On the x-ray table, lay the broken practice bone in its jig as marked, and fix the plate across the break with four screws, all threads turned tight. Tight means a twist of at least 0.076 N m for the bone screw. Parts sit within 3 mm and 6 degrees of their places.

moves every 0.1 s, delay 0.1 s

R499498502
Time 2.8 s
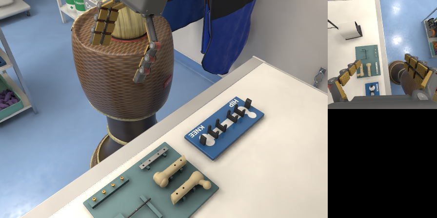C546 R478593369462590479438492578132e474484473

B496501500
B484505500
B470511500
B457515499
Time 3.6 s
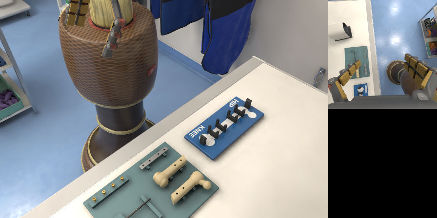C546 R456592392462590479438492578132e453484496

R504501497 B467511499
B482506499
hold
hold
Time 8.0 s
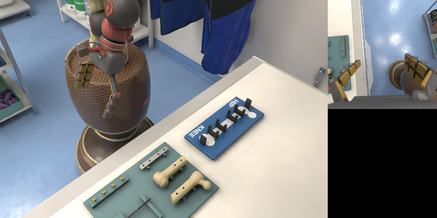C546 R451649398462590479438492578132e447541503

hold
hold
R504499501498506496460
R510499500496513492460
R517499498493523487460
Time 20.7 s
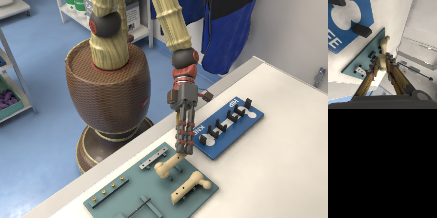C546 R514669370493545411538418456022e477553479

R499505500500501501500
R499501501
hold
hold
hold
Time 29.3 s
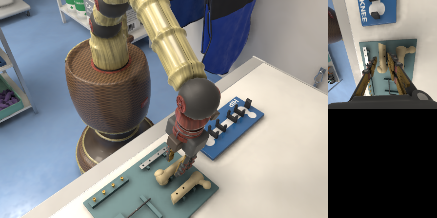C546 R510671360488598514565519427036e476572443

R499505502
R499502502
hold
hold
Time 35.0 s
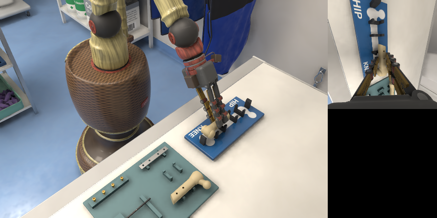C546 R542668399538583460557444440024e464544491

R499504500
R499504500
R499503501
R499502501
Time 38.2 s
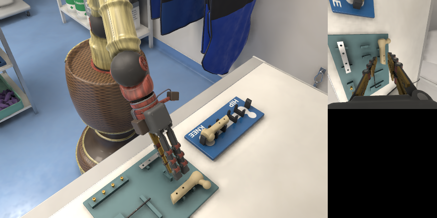C546 R508663352538584460557445438035e456552468

hold
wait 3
R500498502
hold
hold
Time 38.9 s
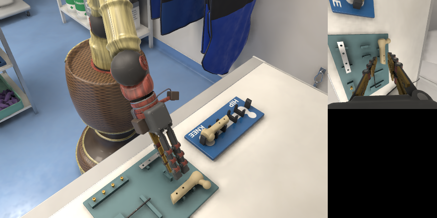C546 R508663353538583460556445439035e456552468

R500498501
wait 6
R501501500
R503504498
R505510496500500501500
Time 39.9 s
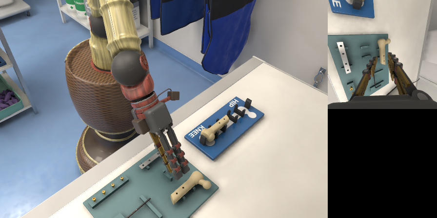C546 R509664352538583460556445439035e457552467

R507513494
R508516494
R507515494
R506512495
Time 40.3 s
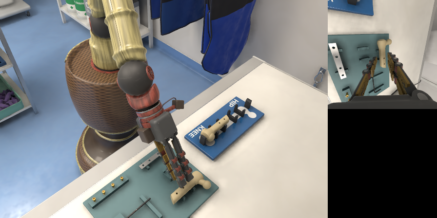C546 R512670349537584460557446438035e460556461

R505508496
R503504498
R501502500
hold
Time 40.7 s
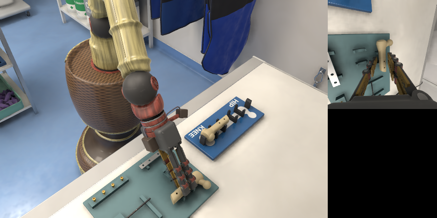C546 R514674347537584460557446438035e461558459

hold
R500498501500500500465
hold
hold
R499498501
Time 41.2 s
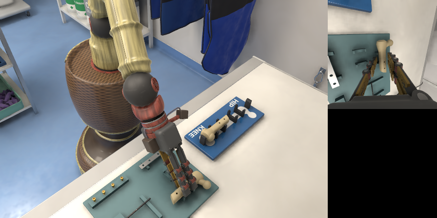C546 R514675347537584460557446438035e461558459

hold
hold
hold
hold
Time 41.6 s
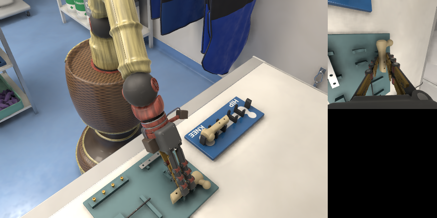C546 R514675347537584460557446438025e461558459

hold
hold
R500495502
R500491502
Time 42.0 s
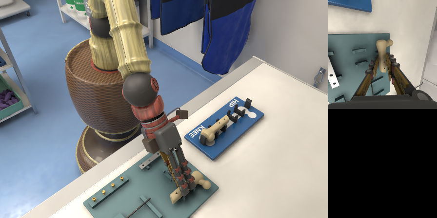C546 R514675347537584460557446438024e461558459

R502483506
R506476512
R514471524
R522471535
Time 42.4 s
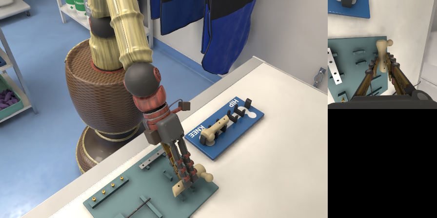C546 R517666352537584460557446438024e461553465

R530475546501501500500
R534481552
R535487555
R535491555501500499500
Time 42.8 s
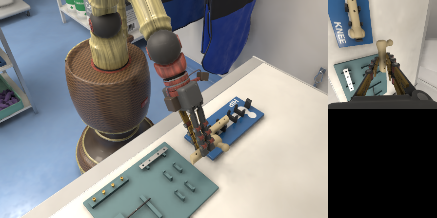C546 R529659370536584460556446438024e462548477

R536495556
R537498556
R536501556
R536503555
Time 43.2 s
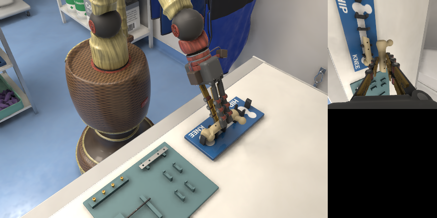C546 R546657395536584460556446437024e463544492

R533507551501498500500
R528510543
R519510530
R511508518
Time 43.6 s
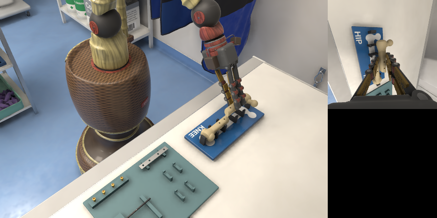C546 R558662413536584460557446438024e466544497

R504504508
hold
hold
hold
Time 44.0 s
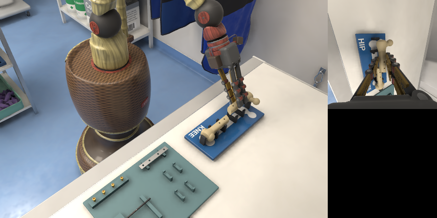C546 R560663415537584461557446438024e467544497

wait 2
R498498499
hold
R498498499
hold
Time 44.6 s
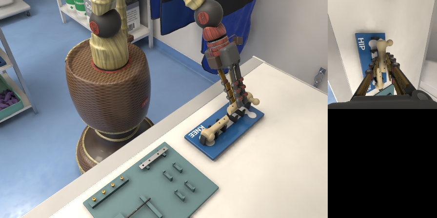C546 R559663415537584461557446438024e467544497

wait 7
R499499500
R499500500499500500500
R499501501
R500503501
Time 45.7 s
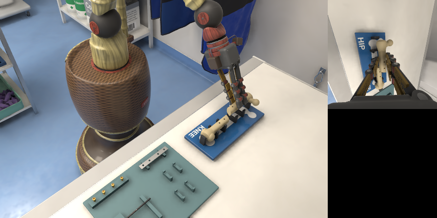C546 R559664415537584460557446438024e467544497

R500504501e507499495
R499504501
R499504501
R498505500
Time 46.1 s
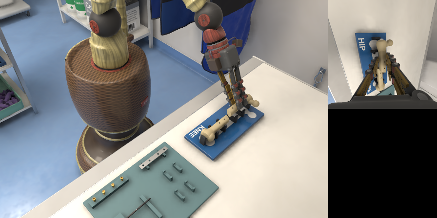C546 R560666415537584460557446438024e468544496

R499504500
R499504500
R499504500
R499504500
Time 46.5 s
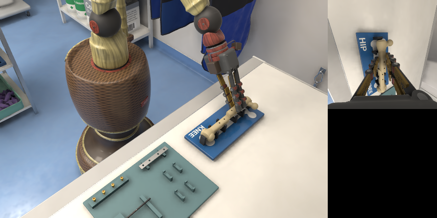C546 R560669415537584460557446438024e470545495

R499504500
R499504501
R499503501
R499501500
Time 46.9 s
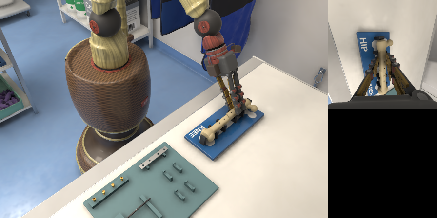C546 R560671415537584460557446438024e471545494

R499500500
R499500500500500500511
hold
hold
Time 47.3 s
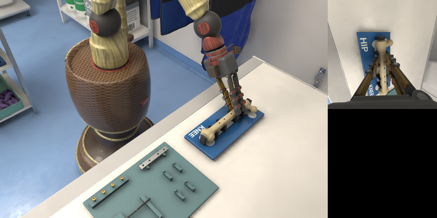C546 R560672415537584460557446439024e471546494

hold
hold
hold
hold
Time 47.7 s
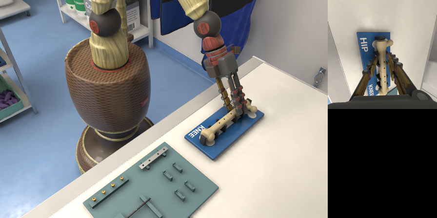C546 R560672415537584460557446438036e471546493

hold
R498495502
R496491503500500500489
R491486502501499501500
R484482498502500502500
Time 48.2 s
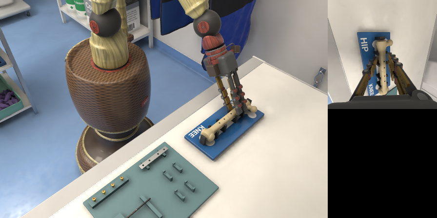C546 R559670416537584460558446439036e469544495

R473481488504500504500
R463481478506500506500
R454485468508500508500
R449489462508500509500
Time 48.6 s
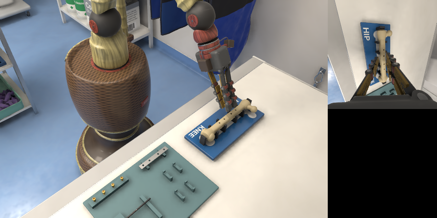C546 R546662410531589466561454435025e463542495

R446493459505501509500
R444495459501502508500
R444497459498502507500
R444499460499502507500
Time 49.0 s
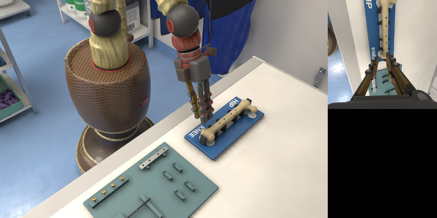C546 R524660393521594472565465432025e459543489

R447504462505501509500
R451507464512500510500
R458511470516500511500
R465514477517500511500
